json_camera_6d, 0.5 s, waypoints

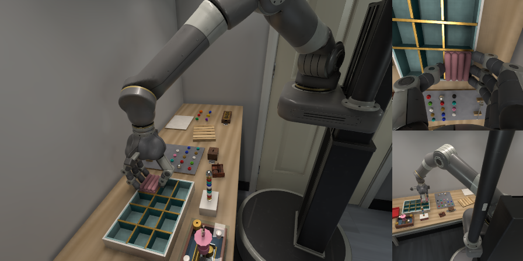R -145 157 608, 0 88 48, -96 -13 23, 49, tips 0 -37 175, 30 35 178, 0 35 178, -30 36 178. Camera 485, -5 -88 -48
{"arm": {"position": [-0.145, 0.157, 0.608], "rotation": [-0.269, 0.464, -0.844, -0.963, -0.134, 0.233], "gripper": 0.049, "thumb": [0.000, -0.037, 0.175], "index": [0.030, 0.035, 0.178], "middle": [0.000, 0.035, 0.178], "ring": [-0.030, 0.036, 0.178]}}

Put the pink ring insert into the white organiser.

{"arm": {"position": [-0.145, 0.157, 0.608], "rotation": [-0.269, 0.463, -0.844, -0.963, -0.134, 0.234], "gripper": 0.053, "thumb": [0.000, -0.040, 0.176], "index": [0.030, 0.038, 0.178], "middle": [0.000, 0.039, 0.178], "ring": [-0.030, 0.039, 0.178]}}
